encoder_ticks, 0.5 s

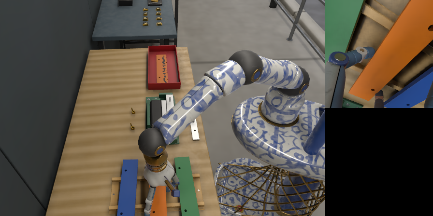R joints -52 53 3 63 1 69 31, 389 475 23, -9 -3 -100, 92 39 -10, 124, tips 0 -16 146, 84 50 138, -83 49 139. Torso joints 522. Base. Camera 237 869 822, 25 -66 -71, -94 -35 -1
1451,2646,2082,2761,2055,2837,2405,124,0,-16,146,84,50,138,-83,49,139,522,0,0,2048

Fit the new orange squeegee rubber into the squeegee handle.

1451,2632,2082,2756,2055,2856,2406,112,0,-5,142,84,45,140,-89,48,136,522,0,0,2048
